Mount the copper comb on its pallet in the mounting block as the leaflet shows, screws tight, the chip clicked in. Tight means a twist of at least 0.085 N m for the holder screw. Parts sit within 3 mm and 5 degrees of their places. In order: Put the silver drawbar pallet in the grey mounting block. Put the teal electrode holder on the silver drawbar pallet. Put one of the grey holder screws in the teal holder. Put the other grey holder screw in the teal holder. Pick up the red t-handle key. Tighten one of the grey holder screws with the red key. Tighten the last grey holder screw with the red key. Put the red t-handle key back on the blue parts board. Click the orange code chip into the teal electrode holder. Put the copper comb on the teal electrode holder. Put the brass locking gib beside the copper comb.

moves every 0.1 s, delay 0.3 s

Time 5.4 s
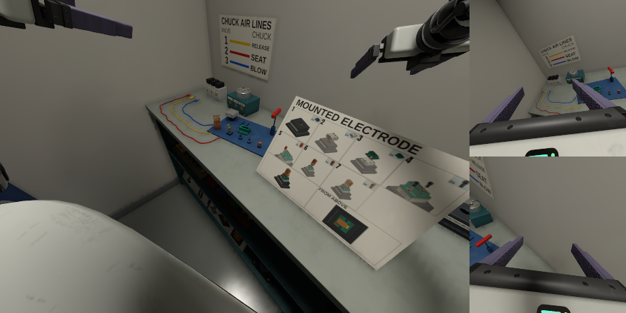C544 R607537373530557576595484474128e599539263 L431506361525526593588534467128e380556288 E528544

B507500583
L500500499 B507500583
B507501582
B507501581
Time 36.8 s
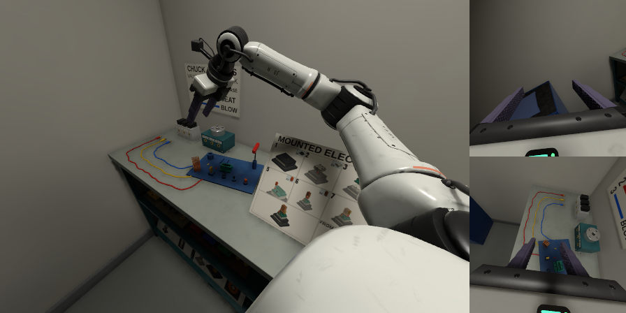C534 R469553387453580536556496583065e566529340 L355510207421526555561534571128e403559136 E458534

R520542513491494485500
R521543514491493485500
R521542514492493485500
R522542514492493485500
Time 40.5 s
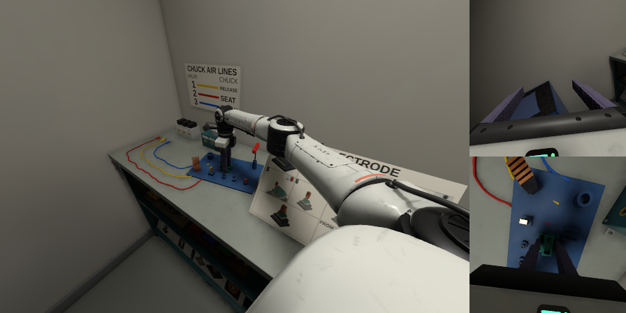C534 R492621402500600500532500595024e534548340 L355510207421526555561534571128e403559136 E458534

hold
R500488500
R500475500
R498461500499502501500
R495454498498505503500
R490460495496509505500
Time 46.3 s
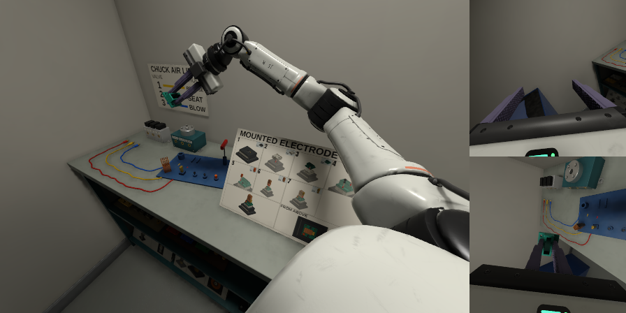C534 R449536390420557519551581470023e562531340 L355510207421527555561534571128e401559139 E458534

B504500425
B504500427
B504500431
B503500437
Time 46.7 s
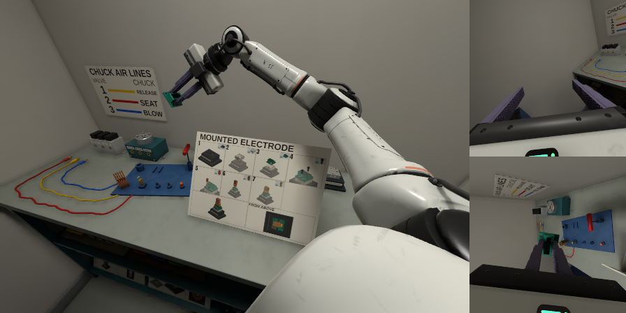C534 R449536390420557519551581470023e563531339 L355510207421527555561534571128e401559139 E458534

L500500499 B503500444
B503500453
R499500500 L500500499 B502500463
B502499473
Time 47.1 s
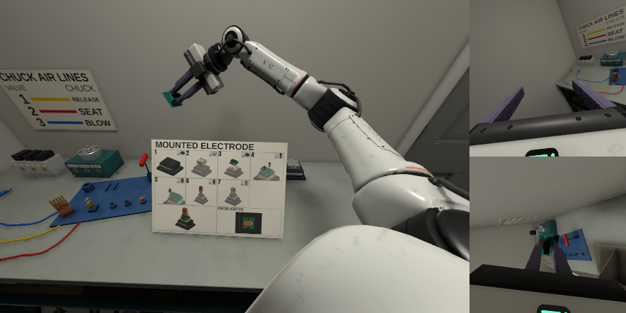C534 R449536390420557519551581470023e562531340 L355510207421527555561534571128e401559138 E458534

R499500499 L500500498 B501500485
R498500499 L500500498
hold
hold
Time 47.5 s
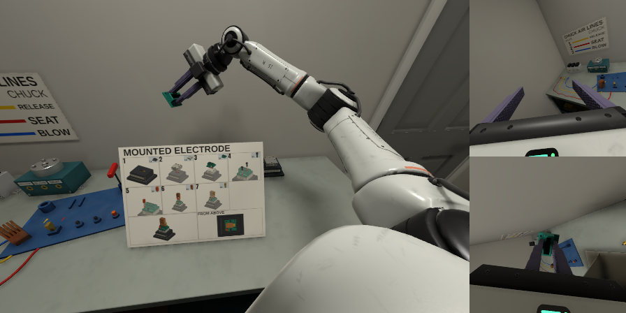C534 R449536390420557519551581470023e559531341 L355510207421527555561534571128e403559136 E458534

hold
R510506502498503498500
R520512503496506496500
R530517505494509494500
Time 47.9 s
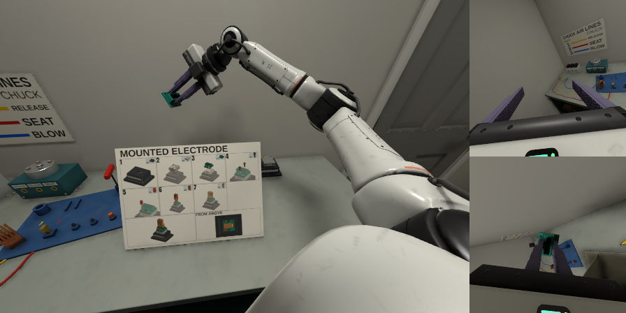C534 R448536390420557519551581470023e559531341 L355510207421526555561534571128e403559136 E458534

R537522506492511491500
R540524506490511491500
R541525506490512491500
R542526506491512490500
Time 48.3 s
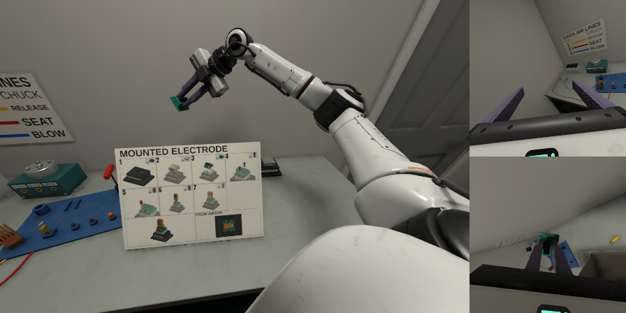C534 R458542392427565523553574459023e566531340 L355510207421526555561534571128e403559136 E458534

R542525506491512490500
R542524506491513490500
R542525506491513490500
R542525506491512490500
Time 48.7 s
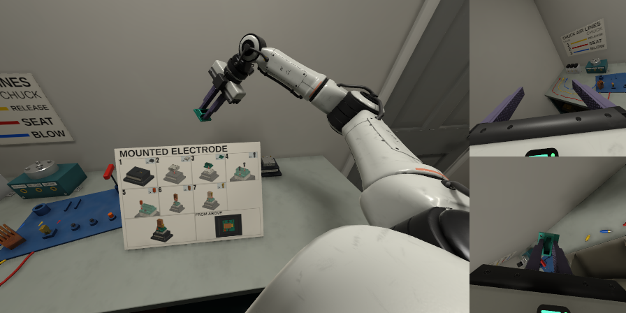C534 R477554395442578525553559439023e573532338 L355510207421526555561534571128e403559136 E458534

R542525505491512490500
R542524505491512491500
R542524504491512491500
R542524504491513490500
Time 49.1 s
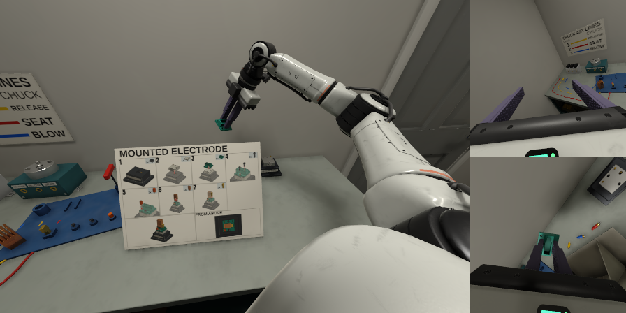C534 R496565398459588523547542422023e577533337 L355510207421526555561534571128e403559136 E458534

R541524504491513490500
R541523504491512490500
R542523504491512490500
R542523504491512491500e498499501
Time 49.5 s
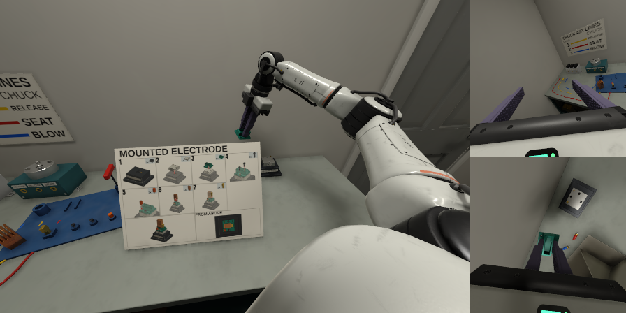C534 R515576400477596516535524410023e579535336 L355510207421526555561534571128e403559136 E458534

R540524504492512491500
R531530503494510492500
R520536502496506494500
R510532501498503497500
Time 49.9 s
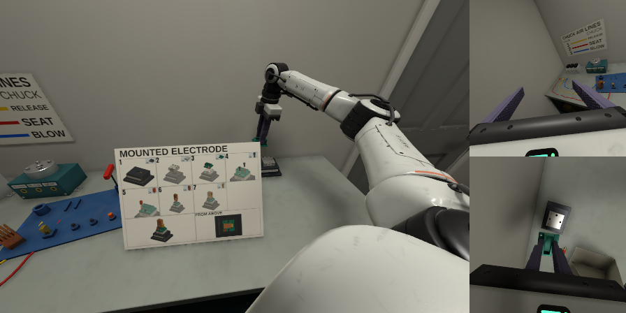C534 R534586402493600505520506402023e578535337 L355510207421526555561534571128e403560136 E458534

R503524500
R501512500
R500503500
hold
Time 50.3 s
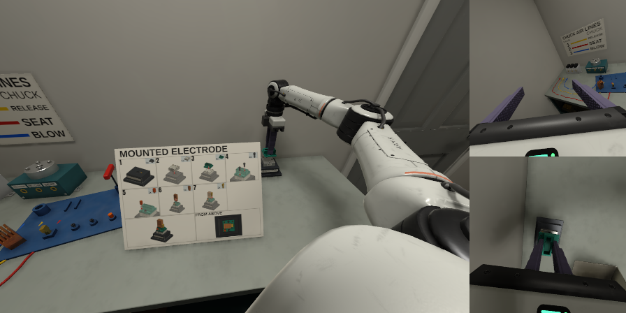C534 R541601402500600500511500401023e578539337 L355510207421526555561534571128e403560136 E458534

hold
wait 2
R499499499
hold
hold
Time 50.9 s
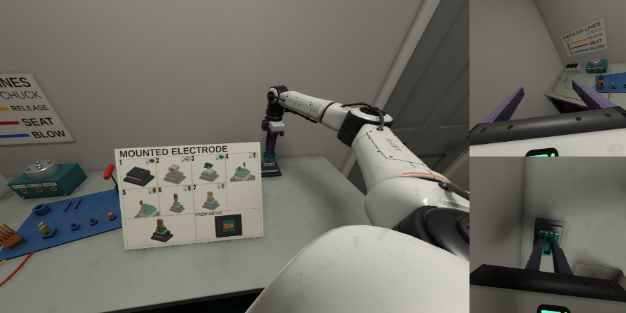C534 R541603402500600500512500401023e578540337 L355510207421526555561534571128e403560136 E458534

R500499500
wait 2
R499502500500500501500
R499504500
R500505500
R501506500
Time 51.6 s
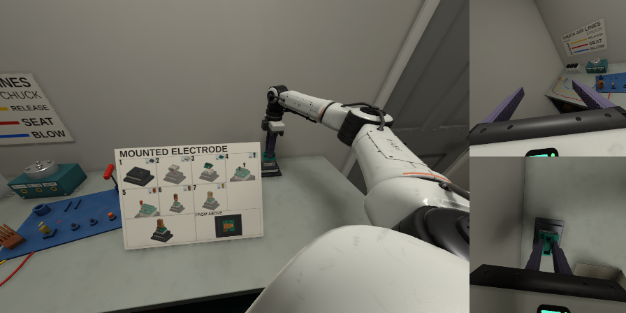C534 R541603402500600500512500401023e578540337 L355510207421526555561534571128e403560136 E458534

R501506500
R500505500
hold
hold
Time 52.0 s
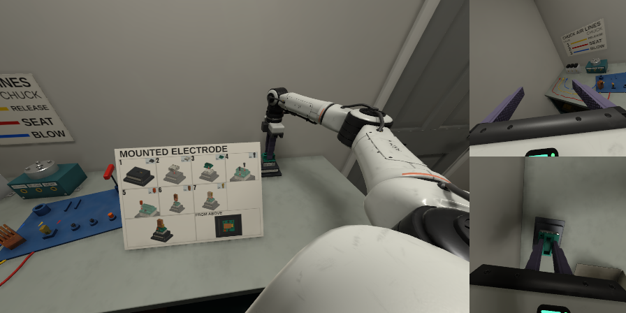C534 R541605402499600500512500401023e579541337 L355510207421526555561534571128e403560136 E458534

R500501500500500500512
hold
hold
hold
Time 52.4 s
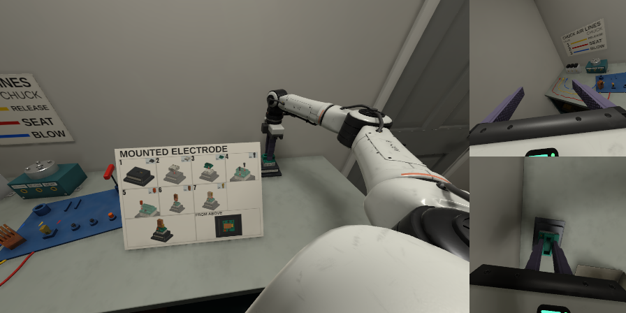C534 R541606402500600500512500401023e578541337 L355510207421526555561534571128e403560136 E458534

R500494500
R500482500
R500469500
R499459500
